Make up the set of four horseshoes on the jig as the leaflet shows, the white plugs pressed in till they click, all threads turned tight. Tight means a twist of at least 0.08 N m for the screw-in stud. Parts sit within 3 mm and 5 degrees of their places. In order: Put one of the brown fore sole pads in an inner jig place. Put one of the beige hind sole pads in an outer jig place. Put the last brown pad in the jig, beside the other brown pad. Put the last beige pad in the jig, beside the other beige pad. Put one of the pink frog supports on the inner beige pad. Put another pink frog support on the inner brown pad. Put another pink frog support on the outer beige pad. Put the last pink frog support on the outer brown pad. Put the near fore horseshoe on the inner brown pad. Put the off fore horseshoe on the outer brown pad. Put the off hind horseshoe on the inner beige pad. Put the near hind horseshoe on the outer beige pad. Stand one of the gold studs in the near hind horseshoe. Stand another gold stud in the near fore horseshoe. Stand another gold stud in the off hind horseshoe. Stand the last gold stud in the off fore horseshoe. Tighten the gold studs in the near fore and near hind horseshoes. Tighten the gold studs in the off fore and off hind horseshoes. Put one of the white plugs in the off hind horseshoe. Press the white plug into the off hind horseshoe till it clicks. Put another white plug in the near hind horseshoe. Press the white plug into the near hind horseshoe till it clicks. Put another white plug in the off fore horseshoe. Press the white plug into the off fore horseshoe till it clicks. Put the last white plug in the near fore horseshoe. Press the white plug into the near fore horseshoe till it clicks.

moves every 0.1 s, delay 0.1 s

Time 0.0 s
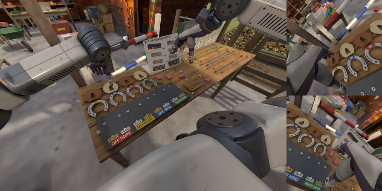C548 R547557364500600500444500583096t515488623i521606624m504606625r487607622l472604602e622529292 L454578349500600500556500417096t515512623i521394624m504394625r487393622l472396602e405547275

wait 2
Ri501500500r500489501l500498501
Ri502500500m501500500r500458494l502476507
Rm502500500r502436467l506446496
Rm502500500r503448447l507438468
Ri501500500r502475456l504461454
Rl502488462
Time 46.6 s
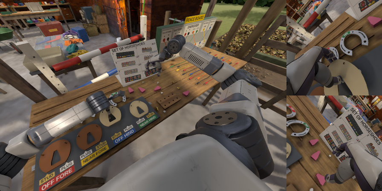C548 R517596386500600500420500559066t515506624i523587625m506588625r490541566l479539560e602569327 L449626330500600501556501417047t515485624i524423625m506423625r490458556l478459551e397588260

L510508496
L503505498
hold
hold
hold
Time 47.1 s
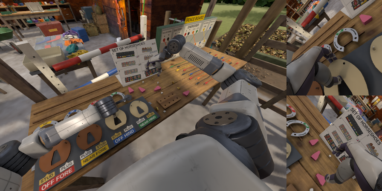C548 R517596386500600500420500559066t515506624i523587625m506588625r490541566l479539560e602569327 L453629329500600500556500417047t515485624i524423625m506423625r490458556l478459551e399589261

L500500501
L500502500500500499500
L500504500501500499500
L500506499501500498500
L500507500501500499500
L500507500
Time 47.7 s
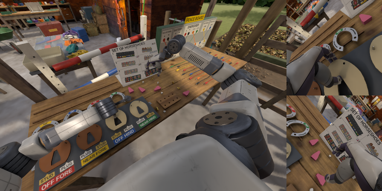C548 R517596386500600500420500559066t515506624i523587625m506588625r490541566l479539560e602569327 L453630329502600501556500417047t515485624i524423625m506423625r490458556l478459551e398590260

L500506500
L500506500
L499506500
L500507500
L500507500
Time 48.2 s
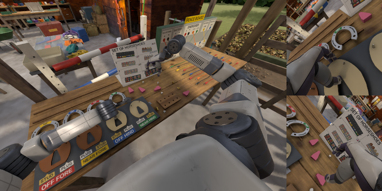C548 R517596386500600500420500559066t515506624i523587625m506588625r490541566l479539560e602569327 L453633329502600501556500417047t515485624i524423625m506423625r490458556l478459551e399592259

L500506500
L500500500
hold
hold
hold
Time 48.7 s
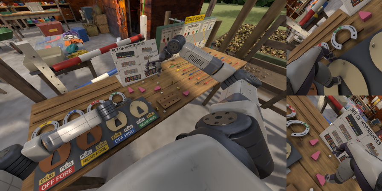C548 R517596386500600500420500559066t515506624i523587625m506588625r490541566l479539560e602569327 L453634329502600501556500417047t515485624i524424625m506423625r490458556l478459551e399592258

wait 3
Rt499498500i499503500m500493498
Rt500492501i497510501m499474488
Rt500486500i494515500m499461470
Rt500485498i493514498m500465457
Rt500490498m501481466
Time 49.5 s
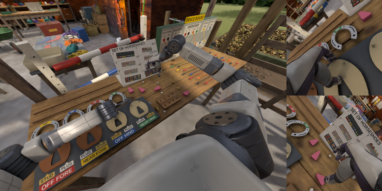C548 R517596386500600500420500559066t515498625i520597626m505562613r490541566l479539560e602569327 L453634329502600501556500417047t515485624i524424625m506423625r490458556l478459551e399592258

Rm501494482
Rm500498493
Rm500500495
Lt501487499i499507499m500506499
Lt500496500i500502500m500502500
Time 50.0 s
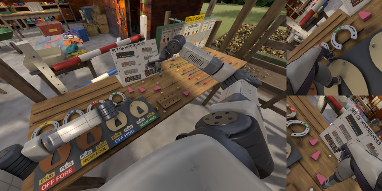C548 R517596386500600500420500559071t515488623i515605624m506543576r490541566l479539560e602569327 L453634329502600501556500417047t515485624i524424625m506423625r490458556l478459551e399592258

Rm500500499 Lt500501500i500499500m500499500
Lt500503500i500496500m500496500
Lt500505500i500493500m500494500
Lt500509500i500489500m500489500r500502503l501502502
Lt500507500i500493500m500489500r500502506l500502505
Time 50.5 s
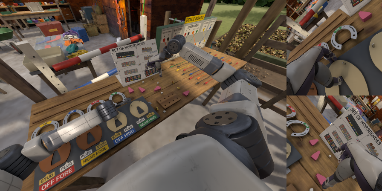C548 R517596386500600500420500559071t515488623i515605624m506543574r490541566l479539560e602569327 L453634329502600501556500417056t515490624i524418626m506419625r490458556l478459551e399592258

Lt500503500m500491500r500501505
L500498500m500497500r500500503
L500491500t500499500m500502500r500500502l500499503
L498482499r500500502
L490474495500502500500r500500502l501500503
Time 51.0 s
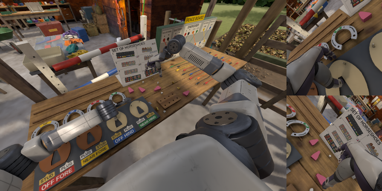C548 R517596386500600500420500559071t515488623i515605624m506543574r490541566l479539560e602569327 L453632329502600501556500417068t515494624i524413626m506411625r490459562l478460557e398591259

L478470489500504500500r500500502
L464470481500506500500r500500502e466480474
L452470475499506500500r500500502l500500501e459477463
L445473471499506500500e457478452
L443475470500506500500e460480444
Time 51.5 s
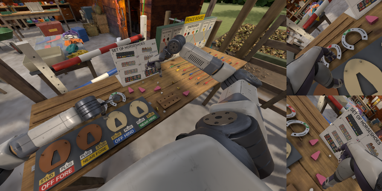C548 R517596386500600500420500559071t515488623i515605624m506543574r490541566l479539560e602569327 L441620322501600501550500413067t515494624i524413626m506412625r490459565l479461559e387585250

L443477470500505500500e465479441
L443478470500504501500
L442480469499504501500
L442482469499505500500
L441482469499504500500
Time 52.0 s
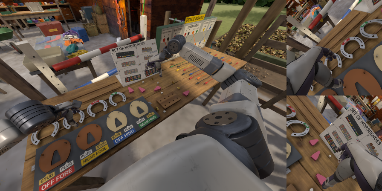C548 R517596386500600500420500559071t515488623i515605624m506543574r490541566l479539560e602569327 L411607306501600501542500409067t515494624i524413626m506412625r490459566l478461560e369573215

L440483469500504500500
L441484470500504500500
L441485469500504500500
L441486469500505500500
L440487469500505501500
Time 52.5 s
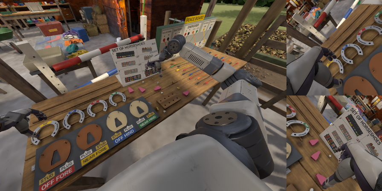C548 R517596386500600500420500559071t515488623i515605624m506543574r490541566l479539560e602569327 L385600293501600500536500407067t515494624i524413626m506412625r490459566l478461560e368566192

L442488470500505501500
L446491472500505501500
L454494476500506500500
L463498480499505500500
L475501487499504501500
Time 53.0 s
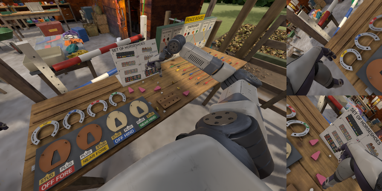C548 R517595386500600500420500559071t515488623i515605624m506543574r490541566l479539560e602569327 L358595279500600501528500404067t515494624i524413626m506412625r490459566l478461560e371559174

L485503492500503501500
L493503497
hold
hold
hold
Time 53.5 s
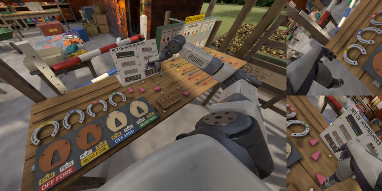C548 R517596386500600500420500559071t515488623i515605624m506543574r490541566l479539560e602569327 L351596275500600500523500403067t515494624i524413626m506412625r490459566l478461560e372559172

L500500500
R500499500 Le500497499
R500495500e500495500 L500495500e500492500
R500488500e500488500 L500487500e500485500
R500480500e500481500 L500479500e500480500
R500473500e499477501 L500474499e500476501
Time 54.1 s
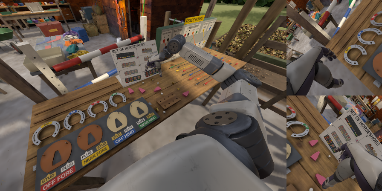C548 R517595386500600500420500559071t515488623i515605624m506543574r490541566l479539560e602569327 L351595275500600500523500403067t515494624i524413626m506412625r490459566l478461560e372558171

R500471500e499476501 L500472500e500476501
R500472500e500475501 L500473500e500475501
R500478500e500478500 L500478500e500479501
R500480500e500478500 L500479500e500478500
R500479500e500478500 L501478500e500478501
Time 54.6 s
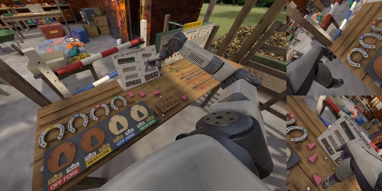C548 R517594386500600500420500559071t515488623i515605624m506543574r490541566l479539560e602570327 L351594275500600500524500403067t515494624i524413626m506412625r490459566l478461560e372559172

R500477500e500478500 L500477500e500477500
R500479500e500478500 L500479500e500478500
R500484500e501479499 L500484500e500479500
Re502485498 Le500485500
hold
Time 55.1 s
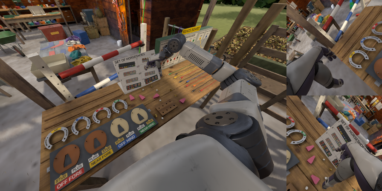C548 R517595386500600500420500559071t515488623i515605624m506543574r490541566l479539560e602569327 L351595275500600500523500403067t515494624i524413626m506412625r490459566l478461560e372558172

hold
hold
hold
hold
R501499500500496500500t500510501i500485501
R501501500500491500500t500511501
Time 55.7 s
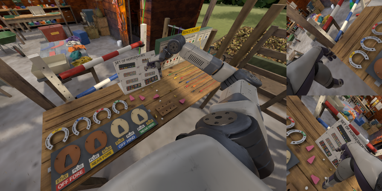C548 R517596386500600500419500559070t515488623i515605624m506543574r490541566l479539560e602569327 L351596275500600500523500403067t515494624i524413626m506412625r490459566l478461560e372558171

R503508502500483500500t500513501i500492501
R504517502500477500500t500505500i500498500
R508532504500471500500t500501500i500498500
R510545505500468500500t500504500i500491500m500500499r500500499l500500499
R512557506500467500500t500501500i500499500m501500500r500499500l501500500
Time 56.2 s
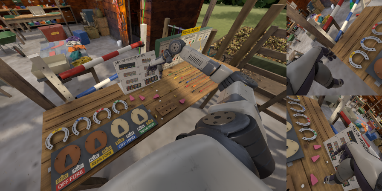C548 R520604387500600500404500528051t515501624i515590625m506543574r490541566l479539560e601572327 L351596275500600500523500403067t515494624i524413626m506412625r490459566l478461560e372558171

R513564507500466500500t500502500
R514569507500466500500r500500501
R513570507501466500500m499500500
R512567506501467499500m499500500
R510562505501468499500
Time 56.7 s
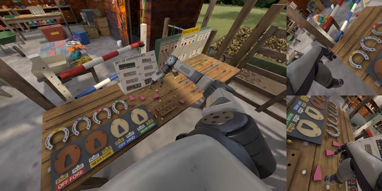C548 R526636390499600499404499473048t515503624i515590625m506543574r490540566l479539560e591586330 L351596275500600500523500403067t515494624i524413626m506412625r490459566l478461560e372558171

R507549504501472499500
R504536502501478500500
R502523501501486500500
R502516500500492500500
R501509500
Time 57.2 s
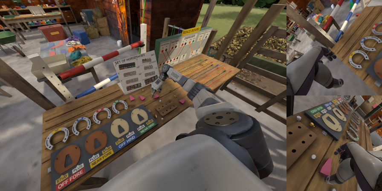C548 R529656391500600500421500439048t515503624i515590625m506543574r490540566l479539560e574594336 L351596275500600500523500403067t515494624i524413626m506412625r490459566l478461560e372558171

hold
hold
hold
R500506501501501499500
R500512501
R500515500
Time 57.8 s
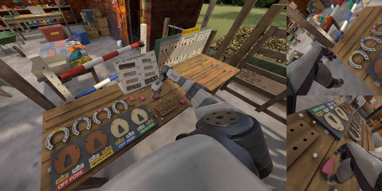C548 R529658391500600500421500439048t515503624i515590625m506543574r490540566l479539560e573594336 L351596275500600500523500403067t515494624i524413626m506412625r490459566l478461560e372558171

R500512500t500505500i500495500
R500507500
Rt500505500i500495500
Rt500504500i500495500
R500500500t500504500i500495500
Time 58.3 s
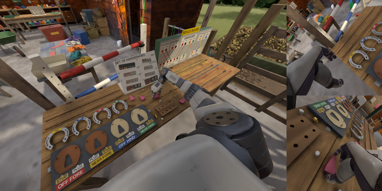C548 R529662391500600501421501439041t515508624i515585625m506543574r490540566l479539560e571595336 L351596275500600500523500403067t515494624i524413626m506412625r490459566l478461560e372558171

Rt500504500i500495500
Rt500501500i500499500
Rt500505500i500494500m500500499r500500499l500500499
Rt500510499i500490499m500500497r500500497l500500497
Rt501513499i501487499
R500499500m500500497r500500497
R500493500t501514499i502486498m500500497r500500497l501500497
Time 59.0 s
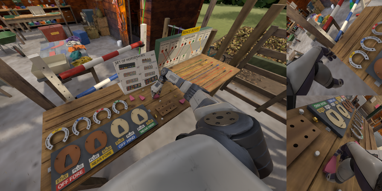C548 R529662391500600501421501439036t515511624i515581625m506543572r490540564l479539557e571595336 L351596275500600500523500403067t515494624i524413626m506412625r490459566l478461560e372558171

R500487500500501500500i501486498m500500497r500500497
R498482498500504500500m501500497r500500497
R495480494500510499500m501500497r500500497l500500498e523494493
R487479486501518499500
R479478477501525499500m500500497r500501497l500500498
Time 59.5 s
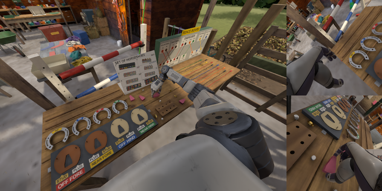C548 R527655390502600501416502446036t515510624i515580625m507543567r490540559l479539554e576594334 L351596275500600500523500403067t515494624i524413626m506412625r490459566l478461560e372558171

R469480465501528499500
R461481456500529499500
R456485450500528499500t500515499m500501498r499501499l500501499
R454488449500527499500
R454492449500525499500
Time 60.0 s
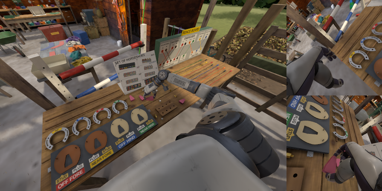C548 R511647372505600501401505489036t515510624i515580625m507544564r490541557l479540552e593591325 L351596275500600500523500403067t515494624i524413626m506412625r490459566l478461560e372558172

R454494448499525499500m500501499r500502499l500501499
R454497448499524499500
R454499449499524499500
R454501450499524499500
R454502450499525499500
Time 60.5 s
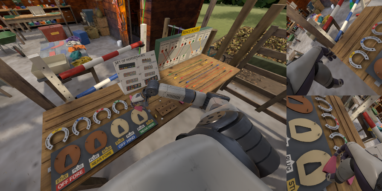C548 R489645346507600498404508528037t515510624i515580625m507545562r490543556l478541551e590597323 L351596275500600500523500403067t515494624i524413626m506412625r490459566l478461560e372558171

R454505450500527499500
R455508451500528499500
R460511456499529499500
R466513462499528498500
R475513472499525498500
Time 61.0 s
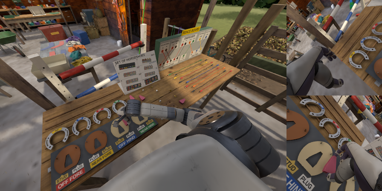C548 R468648323507599493426510567037t515510624i515580625m507545562r490543556l478541551e566620316 L351596275500600500523500403067t515494624i524413626m506412625r490459566l478461560e372558171

R483512482499520499500
R491512491499513500500
R496512495500506500500
hold
R499503500
